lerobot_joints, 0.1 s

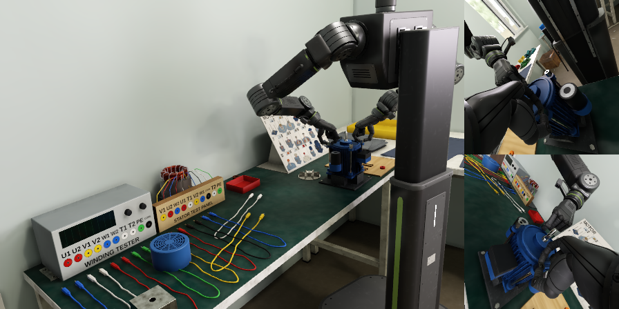R joints -1 62 -71 139 -16 -45 49, 220 -107 169, 7 8 -99, 71 70 11, 3, tips 16 29 91, 18 50 93, 5 38 52, -9 36 47, -18 35 43. L joints 50 32 -89 102 94 -61 -75, 291 7 168, -7 -7 -99, 70 71 -10, 3, tips 15 -28 90, 15 -50 92, 5 -38 53, -9 -36 47, -18 -35 43. Torso joints 869. Base. Camera -779 1151 627, 81 -50 -29, -55 -83 -8
{"right_j1.pos": -0.5, "right_j2.pos": 62.0, "right_j3.pos": -71.3, "right_j4.pos": 138.6, "right_j5.pos": -15.5, "right_j6.pos": -44.7, "right_j7.pos": 49.2, "right_grip.pos": 3, "right_thumb_x.pos": 15.7, "right_thumb_y.pos": 28.7, "right_thumb_z.pos": 90.5, "right_index_x.pos": 18.1, "right_index_y.pos": 50.2, "right_index_z.pos": 92.8, "right_middle_x.pos": 5.4, "right_middle_y.pos": 37.6, "right_middle_z.pos": 52.4, "right_ring_x.pos": -8.7, "right_ring_y.pos": 35.6, "right_ring_z.pos": 47.3, "right_little_x.pos": -18.4, "right_little_y.pos": 35.4, "right_little_z.pos": 43.0, "left_j1.pos": 49.9, "left_j2.pos": 31.5, "left_j3.pos": -89.5, "left_j4.pos": 102.3, "left_j5.pos": 93.9, "left_j6.pos": -60.8, "left_j7.pos": -75.2, "left_grip.pos": 4, "left_thumb_x.pos": 14.7, "left_thumb_y.pos": -27.9, "left_thumb_z.pos": 90.2, "left_index_x.pos": 15.3, "left_index_y.pos": -49.9, "left_index_z.pos": 92.4, "left_middle_x.pos": 5.4, "left_middle_y.pos": -37.8, "left_middle_z.pos": 53.1, "left_ring_x.pos": -8.7, "left_ring_y.pos": -35.5, "left_ring_z.pos": 47.1, "left_little_x.pos": -18.3, "left_little_y.pos": -35.1, "left_little_z.pos": 42.5, "t1.pos": 869.3, "forward.pos": 0.0, "left.pos": 0.0, "turn_left.pos": 0.0}

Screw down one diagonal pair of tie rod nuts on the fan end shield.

{"right_j1.pos": 0.1, "right_j2.pos": 62.6, "right_j3.pos": -71.6, "right_j4.pos": 138.7, "right_j5.pos": -14.5, "right_j6.pos": -43.9, "right_j7.pos": 48.3, "right_grip.pos": 6, "right_thumb_x.pos": 13.7, "right_thumb_y.pos": 26.7, "right_thumb_z.pos": 90.5, "right_index_x.pos": 20.0, "right_index_y.pos": 50.6, "right_index_z.pos": 92.5, "right_middle_x.pos": 5.4, "right_middle_y.pos": 37.7, "right_middle_z.pos": 53.1, "right_ring_x.pos": -8.8, "right_ring_y.pos": 34.3, "right_ring_z.pos": 47.2, "right_little_x.pos": -18.1, "right_little_y.pos": 35.4, "right_little_z.pos": 43.0, "left_j1.pos": 49.8, "left_j2.pos": 31.9, "left_j3.pos": -89.4, "left_j4.pos": 102.8, "left_j5.pos": 93.6, "left_j6.pos": -60.2, "left_j7.pos": -74.3, "left_grip.pos": 7, "left_thumb_x.pos": 14.7, "left_thumb_y.pos": -25.9, "left_thumb_z.pos": 90.2, "left_index_x.pos": 15.3, "left_index_y.pos": -52.0, "left_index_z.pos": 92.4, "left_middle_x.pos": 5.4, "left_middle_y.pos": -37.9, "left_middle_z.pos": 53.1, "left_ring_x.pos": -8.9, "left_ring_y.pos": -35.7, "left_ring_z.pos": 47.0, "left_little_x.pos": -18.0, "left_little_y.pos": -35.1, "left_little_z.pos": 42.4, "t1.pos": 869.3, "forward.pos": 0.0, "left.pos": 0.1, "turn_left.pos": 0.0}
